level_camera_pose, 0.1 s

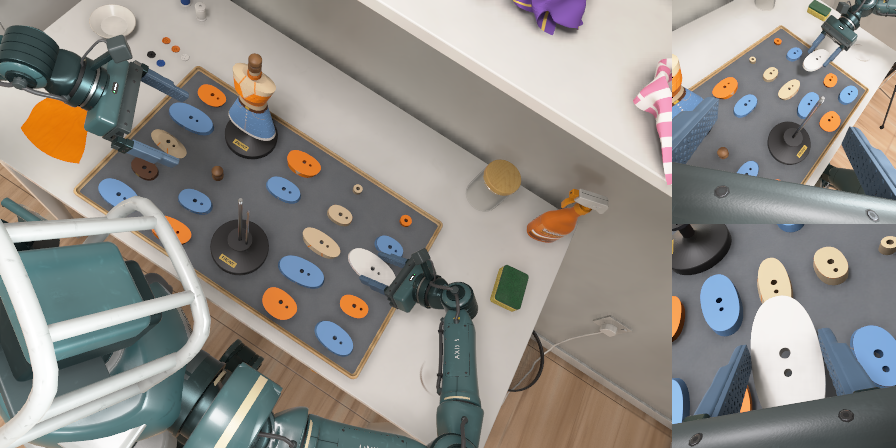R 272 996 295, -61 64 47, 61 1 79, 59. L -127 696 420, 79 61 -1, -1 0 -100, 110. Base. Camera 1074, 17 92 36, 98 -18 0
R568749324439564547561501579059 L468674355579561499499500400110 B500500500

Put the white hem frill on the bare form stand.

R560738324438564546560501580056
